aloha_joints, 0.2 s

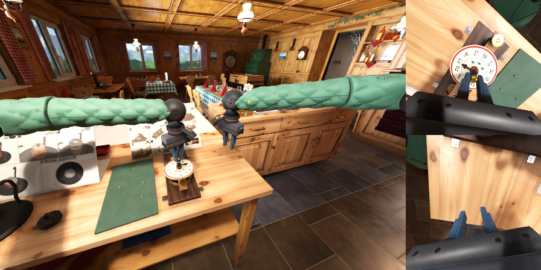R joints 119 46 -114 113 -73 80 117, 708 -192 151, 0 0 -100, 82 57 0, 33. L joints 105 35 -97 116 102 -86 -67, 655 42 133, -1 0 -100, -56 83 0, 16. Torso joints 506. Base. Camera 154 -11 495, 89 -9 -45, -10 -99 0
[1.836, 0.619, -1.695, 2.023, 1.776, -1.504, -1.165, 0.14, 2.079, 0.802, -1.989, 1.967, -1.270, 1.400, 2.034, 0.30, 0.506, 0.000, 0.000, 0.000]

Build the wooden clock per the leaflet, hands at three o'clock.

[1.836, 0.622, -1.695, 2.025, 1.775, -1.504, -1.166, 0.00, 2.079, 0.802, -1.989, 1.967, -1.270, 1.400, 2.034, 0.30, 0.506, 0.000, 0.000, 0.000]
